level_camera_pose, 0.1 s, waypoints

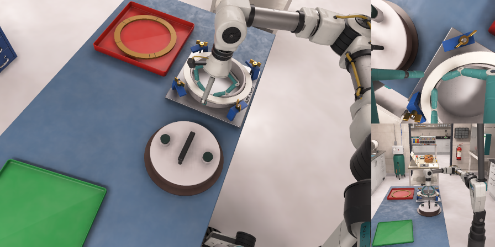R 146 752 545, -6 99 -11, 37 12 92, 42, tips 0 -30 168, 20 17 165, -21 15 164. Base. Camera 794, 9 85 52, 99 -10 0
R537688386494599489537512592042t500500500i500500500m500500500 B500500500

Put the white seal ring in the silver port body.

R537682387494599488537513592057t500499500i514499505m486500506
